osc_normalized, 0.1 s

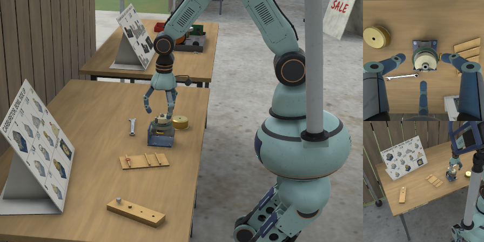R 414 -2 124, 0 -1 -100, 50 86 -1, 83, tips 0 -50 146, 43 25 147, -43 25 147. Base. Camera 198 1832 852, 7 -92 -38, -99 -10 4

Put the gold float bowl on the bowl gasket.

[-0.067, -0.102, 0.020, 0.000, 0.000, 0.000, -0.21, 0.000, 0.000, 0.000, 0.000, 0.000, 0.000, 0.000, 0.000, 0.000, 0.000, 0.000, 0.000]
